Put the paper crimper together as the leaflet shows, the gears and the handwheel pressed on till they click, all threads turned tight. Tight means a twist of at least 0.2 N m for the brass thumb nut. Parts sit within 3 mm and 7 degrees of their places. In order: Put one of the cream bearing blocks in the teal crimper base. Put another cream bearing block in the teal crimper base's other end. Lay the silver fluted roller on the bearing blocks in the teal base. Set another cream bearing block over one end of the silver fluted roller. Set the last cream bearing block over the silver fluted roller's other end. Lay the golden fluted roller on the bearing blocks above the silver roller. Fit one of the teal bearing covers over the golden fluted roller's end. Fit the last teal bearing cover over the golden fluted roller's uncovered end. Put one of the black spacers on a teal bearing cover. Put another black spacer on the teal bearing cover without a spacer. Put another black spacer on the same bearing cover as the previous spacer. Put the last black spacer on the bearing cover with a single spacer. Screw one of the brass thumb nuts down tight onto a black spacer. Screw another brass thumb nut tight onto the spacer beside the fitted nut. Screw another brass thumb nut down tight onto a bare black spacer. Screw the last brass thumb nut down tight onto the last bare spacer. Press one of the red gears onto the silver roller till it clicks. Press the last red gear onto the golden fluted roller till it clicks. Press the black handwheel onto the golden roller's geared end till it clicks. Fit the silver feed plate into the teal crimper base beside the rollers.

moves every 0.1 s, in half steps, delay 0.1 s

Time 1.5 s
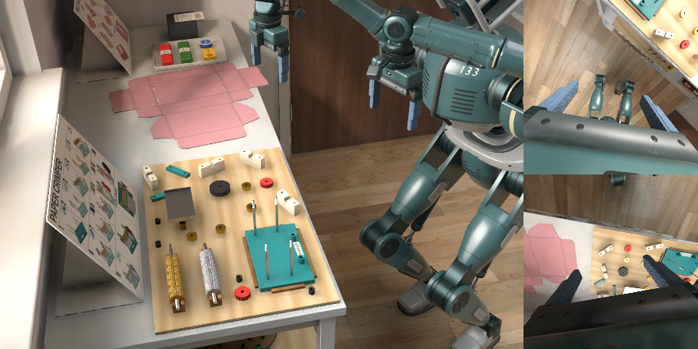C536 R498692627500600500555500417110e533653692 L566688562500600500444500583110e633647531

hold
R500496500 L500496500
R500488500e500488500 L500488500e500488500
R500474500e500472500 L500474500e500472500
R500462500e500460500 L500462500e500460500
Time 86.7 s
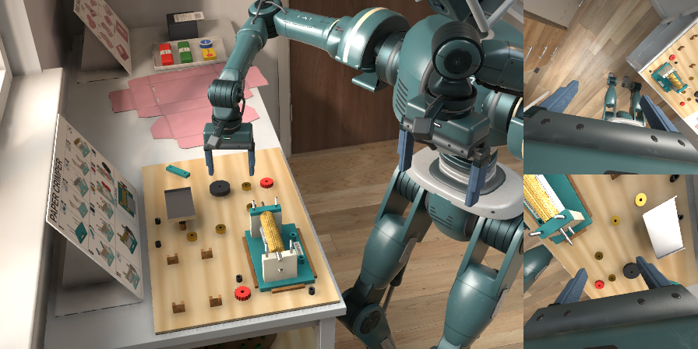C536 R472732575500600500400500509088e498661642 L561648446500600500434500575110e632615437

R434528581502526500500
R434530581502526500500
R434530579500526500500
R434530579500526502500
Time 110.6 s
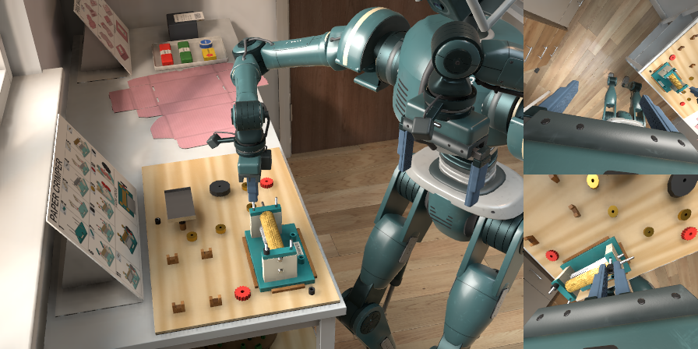C536 R487731548501600500507500600012e488678623 L561648446500600500434500575110e632615437

hold
R498504500
R498508500
R498512502
R500512500
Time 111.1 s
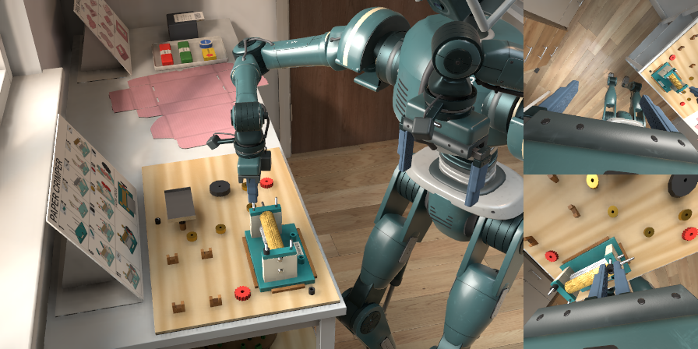C536 R487732548501600500507500600012e488679623 L561648446500600500434500575110e632615437

R500512500
R500512500
R500512500
R500512500
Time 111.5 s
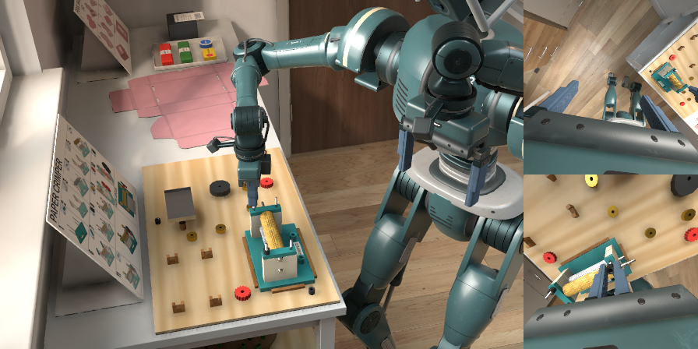C536 R487734548501600500507500600012e488679623 L561648446500600500434500575110e632615437

R500512500
R500512500
R500512500
R500512500
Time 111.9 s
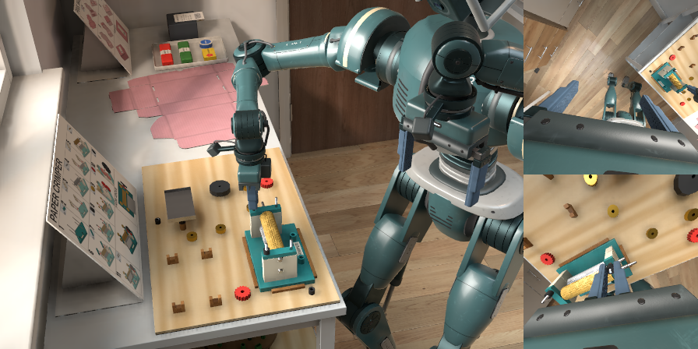C536 R487737548501600500507500600012e489680623 L561648446500600500434500575110e632615437

R500512500
R500512500
R500510500
hold
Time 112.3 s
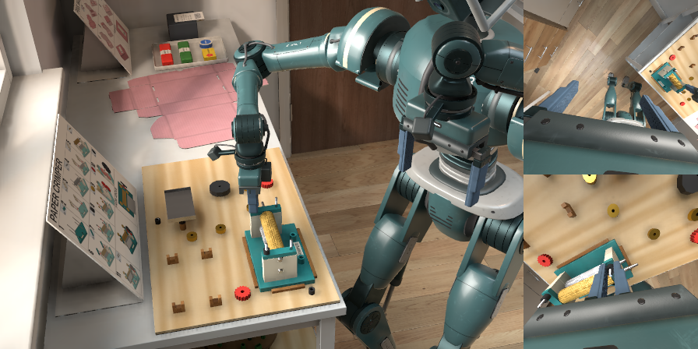C536 R487739548501600500507500600012e489681623 L561648446500600500434500575110e632615437

hold
R500502500500500500512
hold
hold
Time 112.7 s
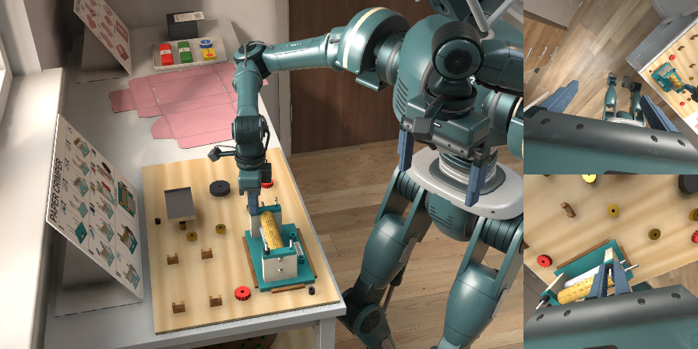C536 R487740548501600500507500600017e489681623 L561648446500600500434500575110e632615437

hold
hold
hold
R494478503e496484502
R485458506500498500504
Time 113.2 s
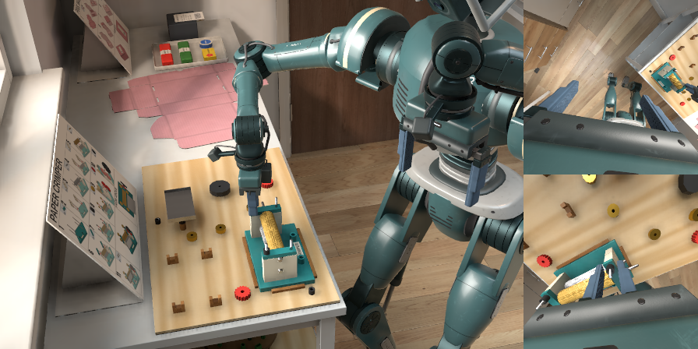C536 R487740548501600500507500600024e489681623 L561648446500600500434500575110e632615437

R453460515500494500500
R422478524500490500500
R405498530500488500500
R401512533500488500500
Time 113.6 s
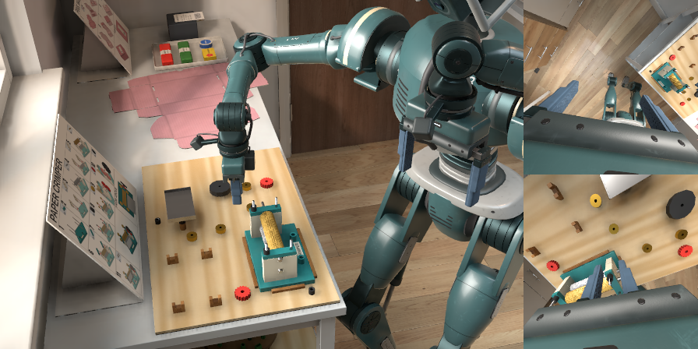C536 R478733551501600500503500600028e488676625 L561648446500600500434500575110e632615437

R403524530500488500500
R405528530500488500500
R405532530500488500500
R405534530500488502500
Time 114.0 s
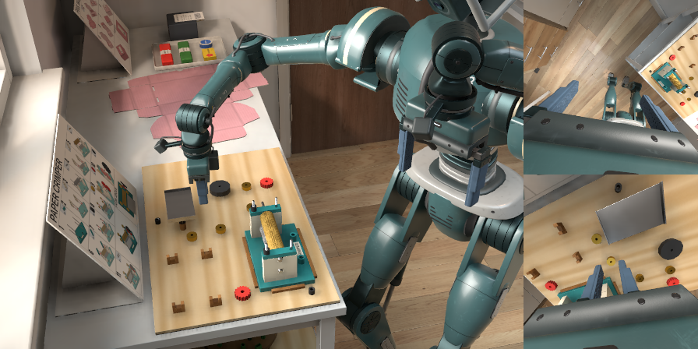C536 R454738558502600500493500600028e488676625 L561648446500600500434500575110e632615437

R406536528500488502500
R406540528500488502500
R414542525500490502500
R426542524500492502500
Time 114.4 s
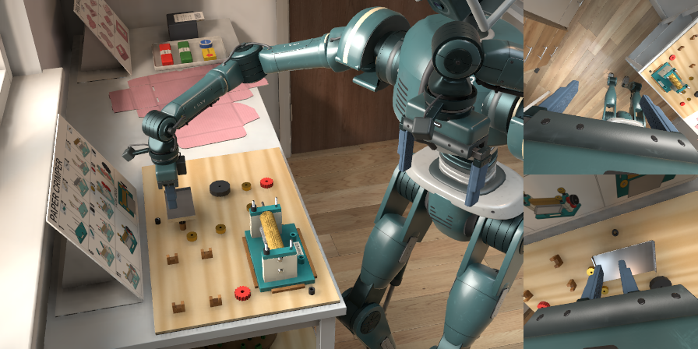C536 R435746564502600501484500599028e486679618 L561648446500600500434500575110e632615437

R449536515500494502500
R475528509
R488516501
R496506500
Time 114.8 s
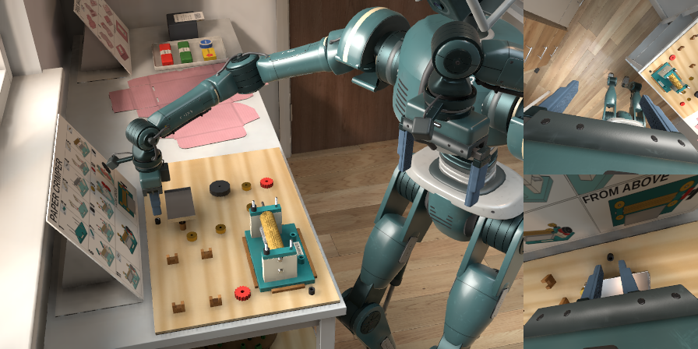C536 R425753567501600501481500598028e484683610 L561648446500600500434500575110e632615437

hold
hold
R500520500
R500540500
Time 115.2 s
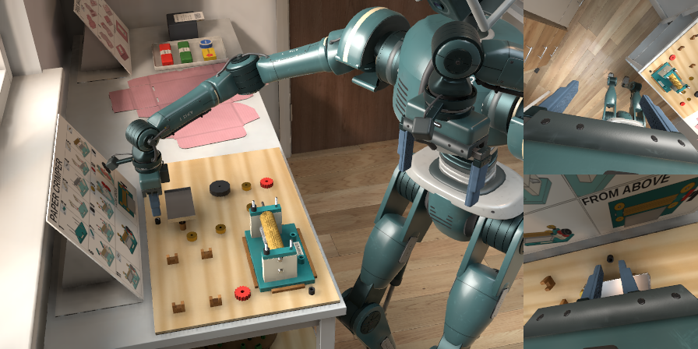C536 R425753567501600501481499598028e484683610 L561648446500600500434500575110e632615437

R502548500
R502540498
R500526500
R500512500
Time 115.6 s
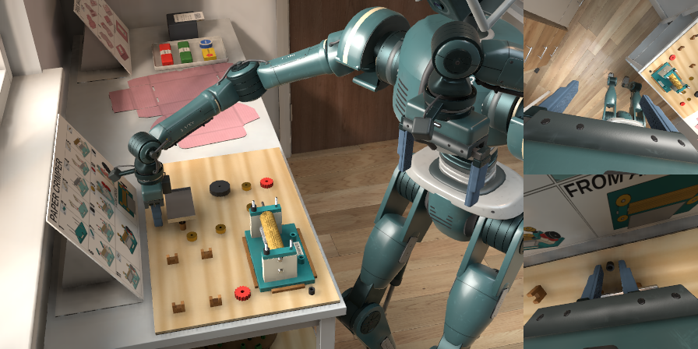C536 R425761567501600501481499598028e485686607 L561648446500600500434500575110e632615437

hold
hold
R500500500500500500478
hold
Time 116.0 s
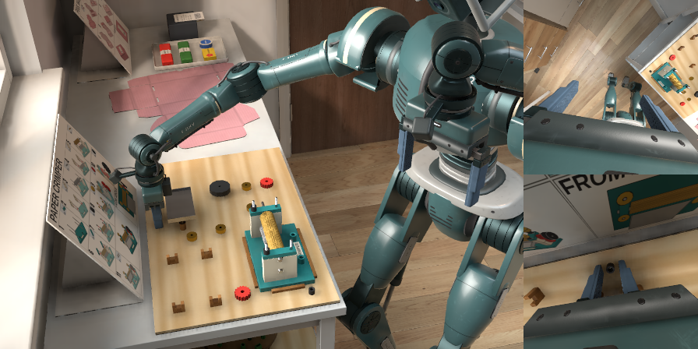C536 R425763567501600501481499598028e485687607 L561648446500600500434500575110e632615437

hold
hold
hold
hold
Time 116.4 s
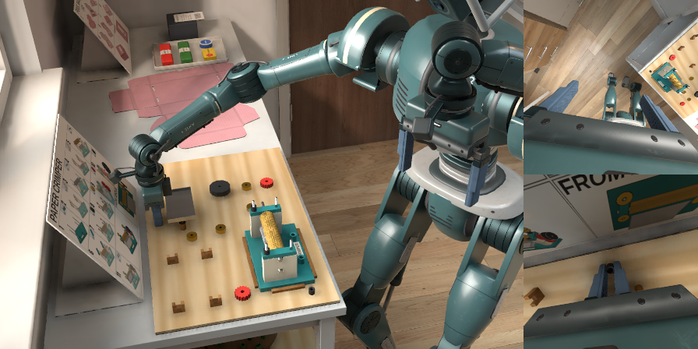C536 R425763567501600501481499598013e485687607 L561648446500600500434500575110e632615437

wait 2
R502470500
R508436499
R522410496
R541404490
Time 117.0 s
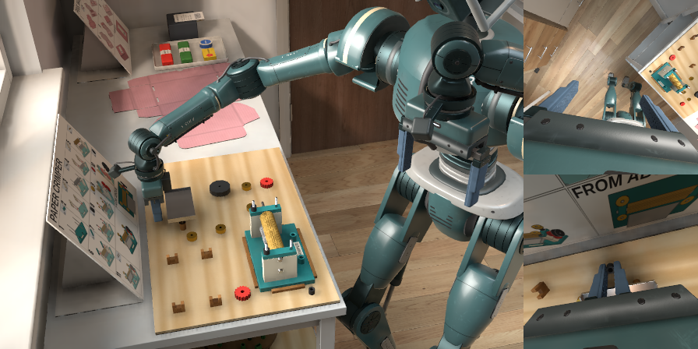C536 R426757567501600501481499598013e485684610 L561648446500600500434500575110e632615437

R563410485
R581424482
R594442478
R602456477
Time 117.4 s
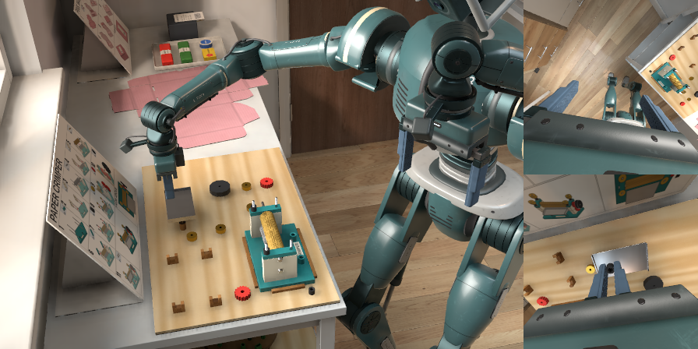C536 R438738564500600501481499598013e486677621 L561648446500600500434500575110e632615437

R610470476
R612478474
R614486474
R614490474
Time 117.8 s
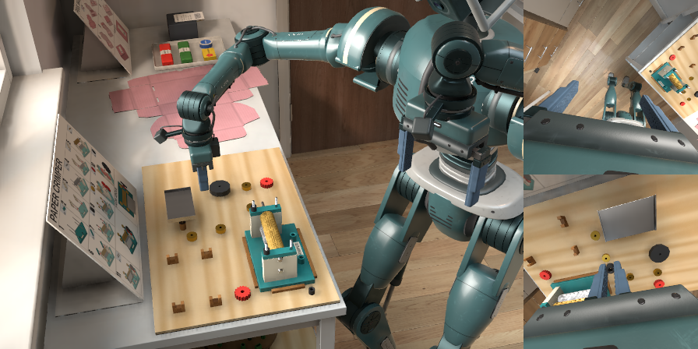C536 R460730559500600501481499598013e489673628 L561648446500600500434500575110e632615437

R612492474
R612496474
R608502475e492512483
R600506475
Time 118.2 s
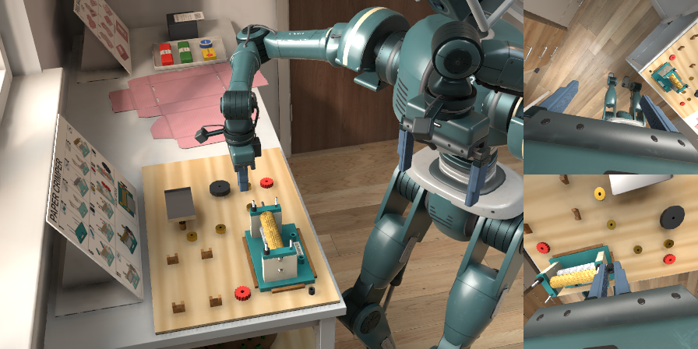C536 R484728554500600500481500598013e490673629 L561648446500600500434500575110e632615437

R573510482
R543516489
R520514496
hold
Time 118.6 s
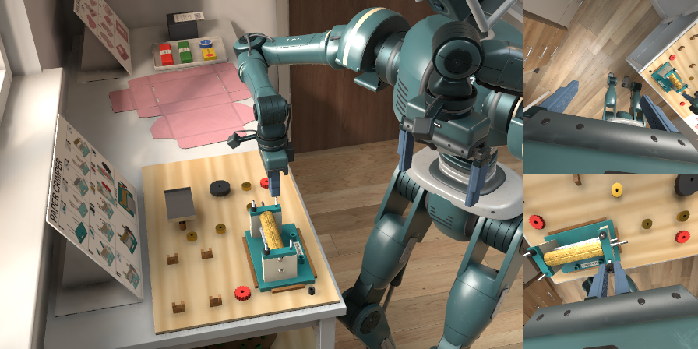C536 R500730551501600501481500598013e489677625 L561648446500600500434500575110e632615437

hold
hold
R498502500
R498506500
R500510500
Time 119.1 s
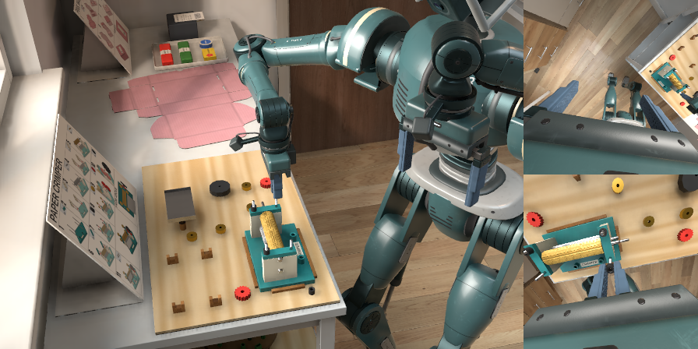C536 R500731551501600500481500598013e489677625 L561648446500600500434500575110e632615437

R500512500
R500512500
R500512500
R500512500
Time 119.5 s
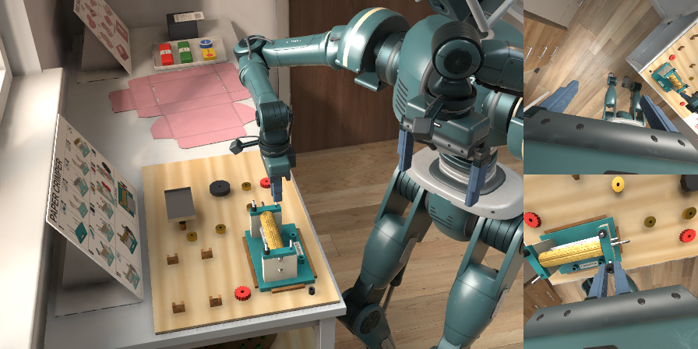C536 R500734551501600500481500598013e489678625 L561648446500600500434500575110e632615437

R500512500
R500512500
R500512500
R500512500
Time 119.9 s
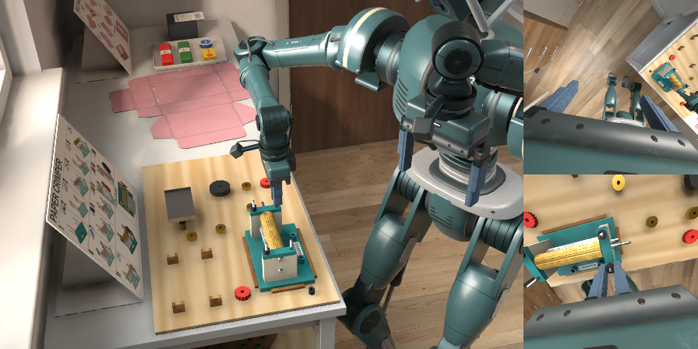C536 R500736551501600500481500598013e489679625 L561648446500600500434500575110e632615437

R500512500
R500510500
R500510500
R500510500
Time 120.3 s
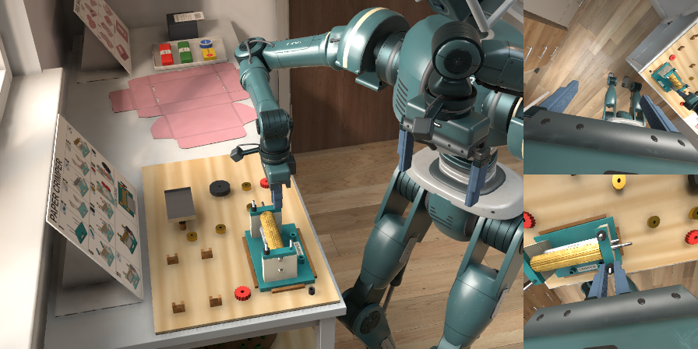C536 R500739551501600500481500598013e489680625 L561648446500600500434500575110e632615437

hold
R500502500
hold
hold
R500500500500500500512
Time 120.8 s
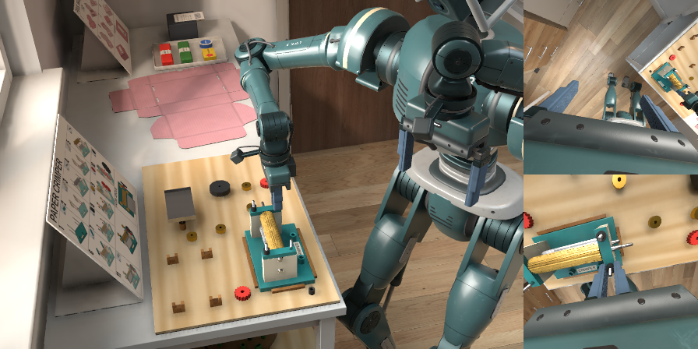C536 R500740551501600500481500598013e490680625 L561648446500600500434500575110e632615437

hold
hold
hold
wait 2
R500472500
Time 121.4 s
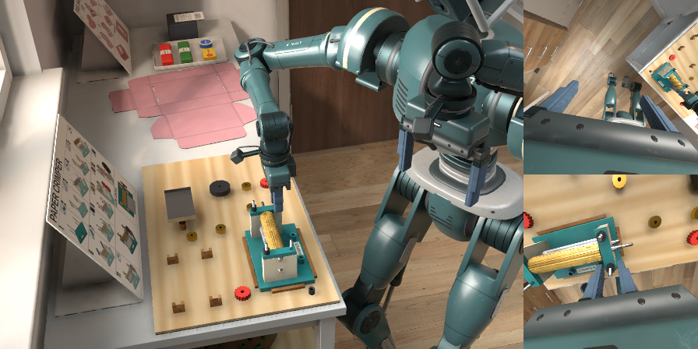C536 R500740551501600500481500598025e490680625 L561648446500600500434500575110e632615437

R502444496500496500503
R509430475500482498500
R519434450502464496500
R529446427503444494500
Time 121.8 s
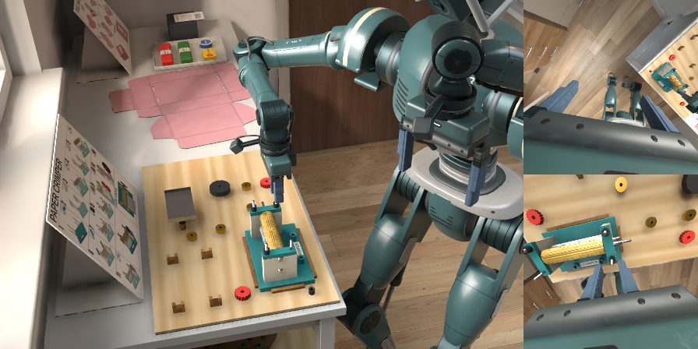C536 R501730549502600500476500597028e488679623 L561648446500600500434500575110e632615437

R535462410505428491500e463512373
R538472400505420491500e462480363
R538480400505418493500e470454362
R536496402508420495500e486460365
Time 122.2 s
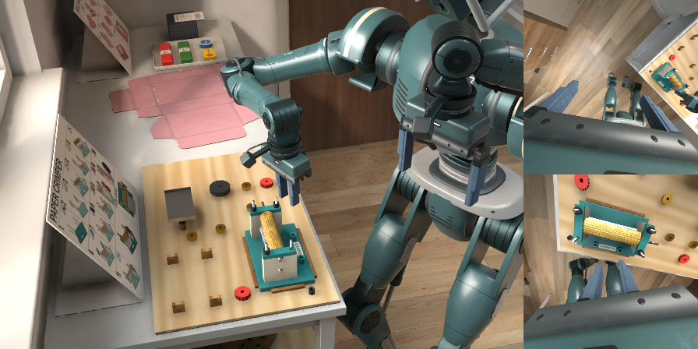C536 R507722534505600505439500579028e480680598 L561648446500600500434500575110e632615437

R534514404508420495500e501468371
R529546416508420495500
R521572433506422497500
R515594454506422499500
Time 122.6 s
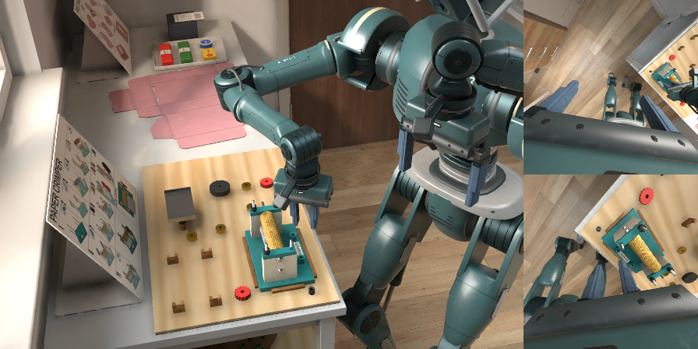C536 R515724511503599515403499524028e480674571 L561648446500600500434500575110e632615437

R507602471506422499500
R503594486506432501500
R499578494504446502500
R500552498502468500500
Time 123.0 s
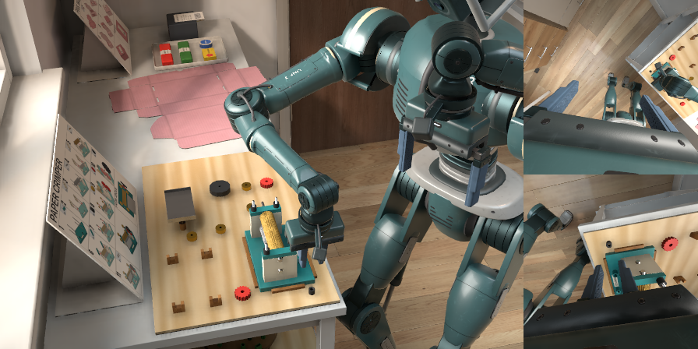C536 R517744504494598520405500470028e486680559 L561648446500600500434500575110e632615437

R500526500500488500500
R500514500
R500512500
R500508500500500500500
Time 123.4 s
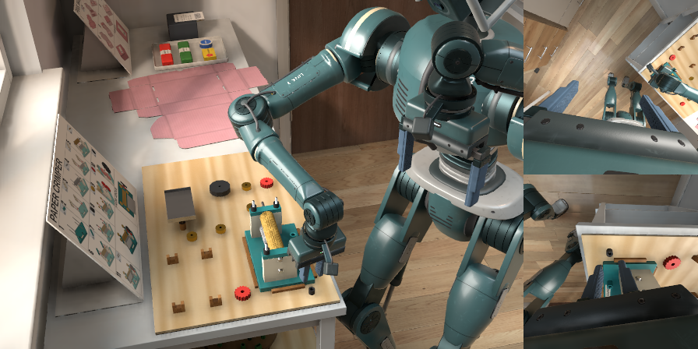C536 R517751504490598520410500456028e488683558 L561648446500600500434500575110e632615437

R500502500
hold
hold
R500520500
R500540500
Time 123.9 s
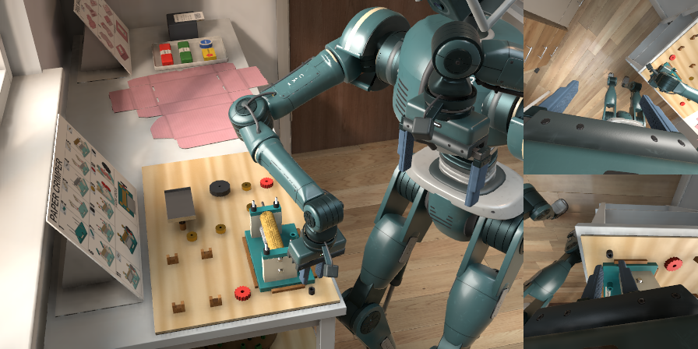C536 R517752504490598520410500456028e488684558 L561648446500600500434500575110e632615437

R500546500
R500538500
R500526500
R500512500
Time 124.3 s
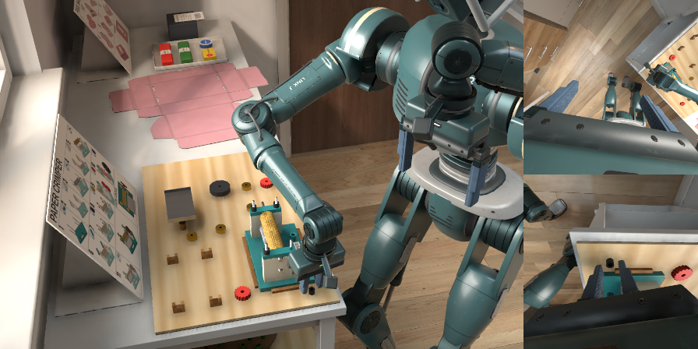C536 R517760504490598520410500456028e489687557 L561648446500600500434500575110e632615437

hold
hold
R500500500500500500478
hold
hold
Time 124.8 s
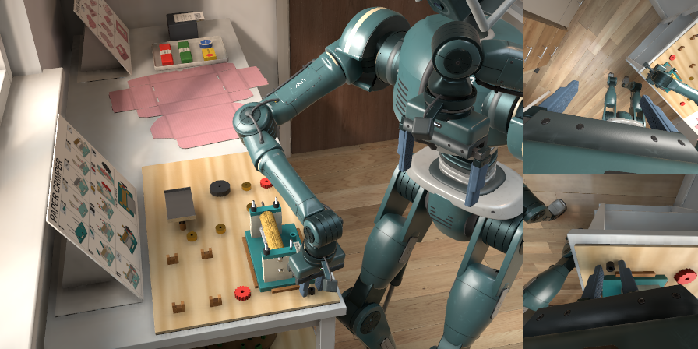C536 R517762504490598520410500456028e490688557 L561648446500600500434500575110e632615437

hold
hold
hold
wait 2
R500476500
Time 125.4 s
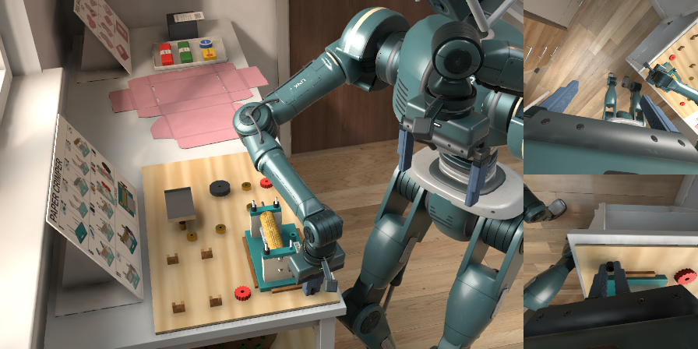C536 R517762504490598520410500456013e490688557 L561648446500600500434500575110e632615437

R498448500
R496422502
R495410507
R489404511
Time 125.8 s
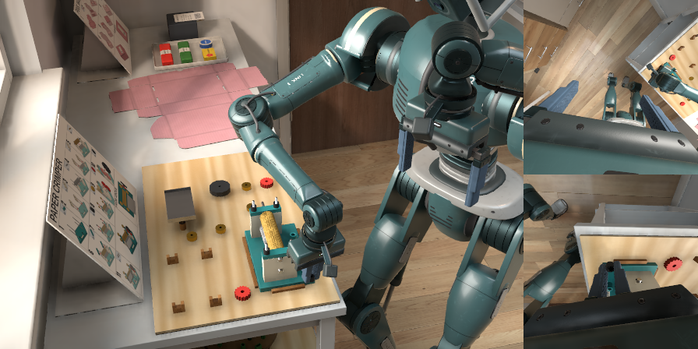C536 R517750504490598519410500456013e488684558 L561648446500600500434500575110e632615437

R482408518
R469428531
R460450542
R462474540
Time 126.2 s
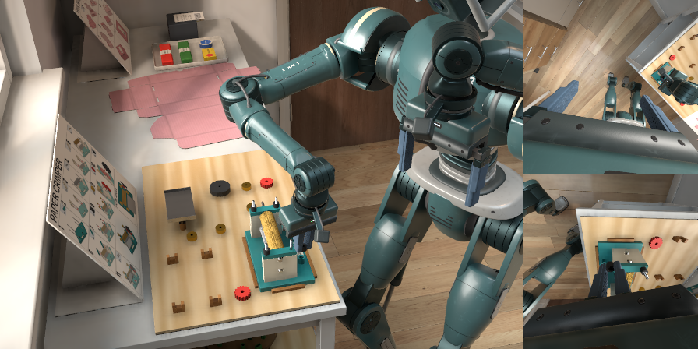C536 R513734508490598519410500456013e483674563 L561648446500600500434500575110e632615437

R471488531
R484498516
R494500505
hold
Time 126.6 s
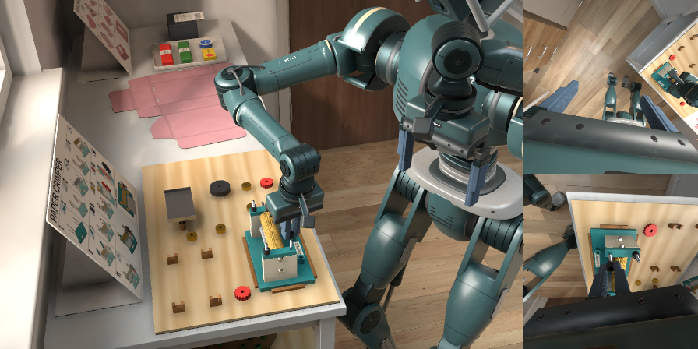C536 R507730514491598520410500456013e480672571 L561648446500600500434500575110e632615437

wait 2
R500502500
R500506500
R500510500
R500510500
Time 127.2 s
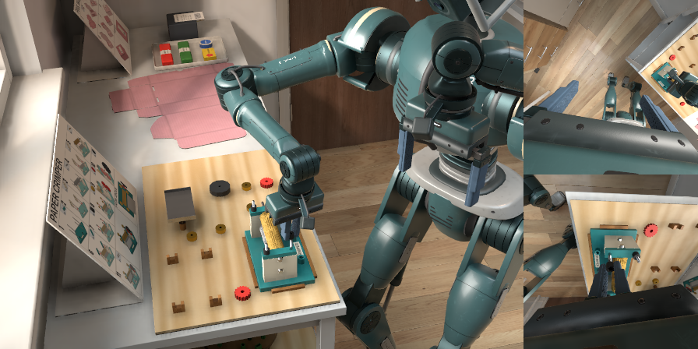C536 R507731514490598520410500456013e480672571 L561648446500600500434500575110e632615437

R500512500
R500512500
R500512500
R500510500
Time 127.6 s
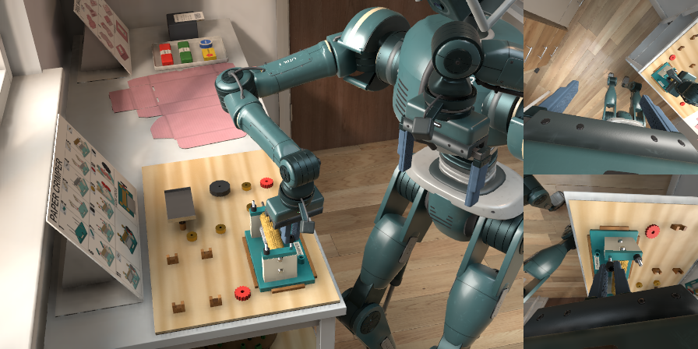C536 R507734514491598520410500456013e480673571 L561648446500600500434500575110e632615437

R500512500
R500512500
R500512500
R500512498
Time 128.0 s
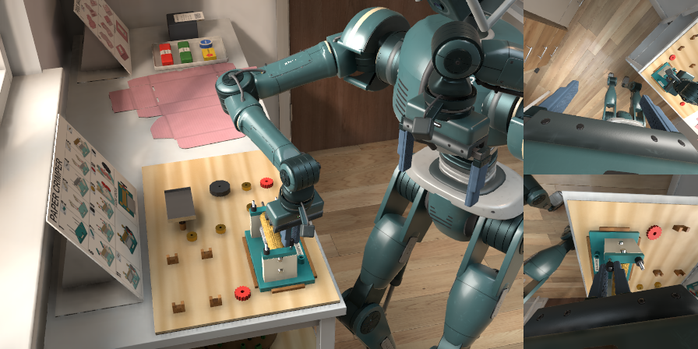C536 R507736514490598520410500456013e480674571 L561648446500600500434500575110e632615437

R500512500
R500512500
R500512500
R500508500
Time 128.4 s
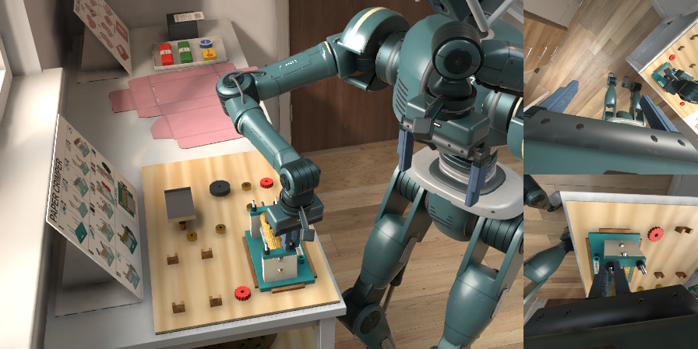C536 R507739514491598520410500456013e481676571 L561648446500600500434500575110e632615437

hold
hold
R500500500500500500512
hold
hold
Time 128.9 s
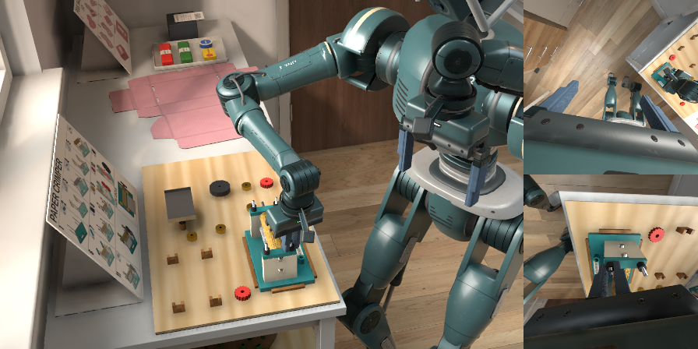C536 R507739514490598520410500456014e481676571 L561648446500600500434500575110e632615437

hold
hold
hold
R491480509498494500500
R476460523498484500500
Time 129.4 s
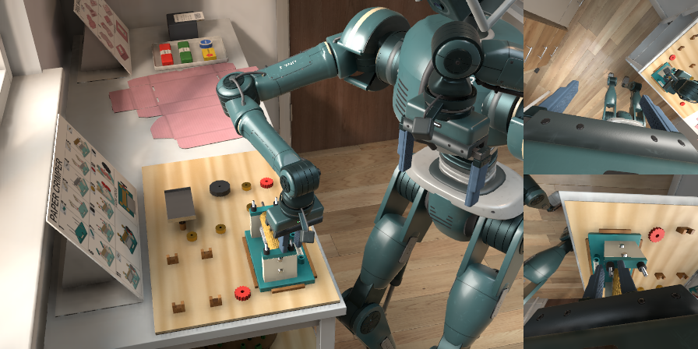C536 R507739514490598520410500456025e481676571 L561648446500600500434500575110e632615437

R447454552496462496500
R424464576493438493500
R411474590491426493500
R409480592493424493500
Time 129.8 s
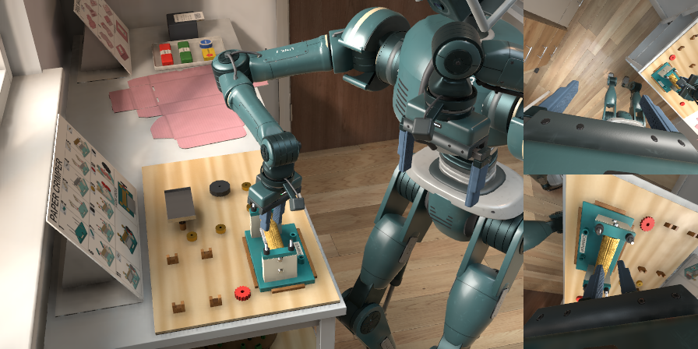C536 R494731526488599512429500429025e478670587 L561648446500600500434500575110e632615437

R409490592495424490500
R409504592497424490515
R417534587497422490500
R428562578499424488500
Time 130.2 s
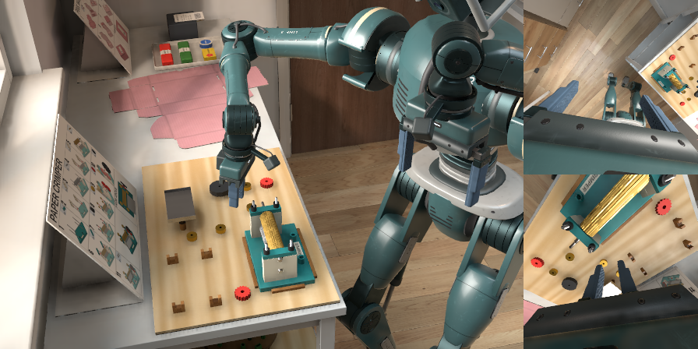C536 R475730545491600502477500403030e482664616 L561648446500600500434500575110e632615437

R448584558501428490500e515504529
R469590533501438492500
R486572516502456496500
R497548506502476498500
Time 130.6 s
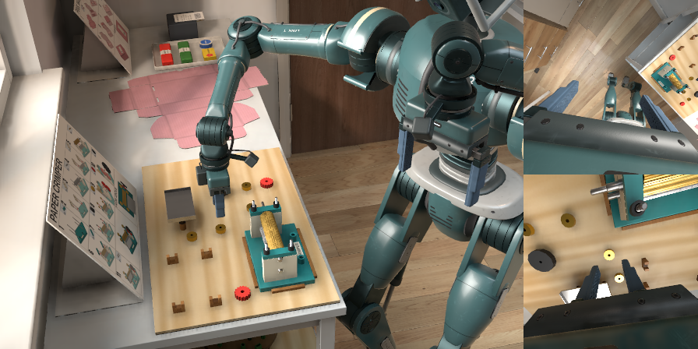C536 R465747556499600500524500403040e486665624 L561648446500600500434500575110e632615437

R500526502500490500500
R500514498
R500506498
hold
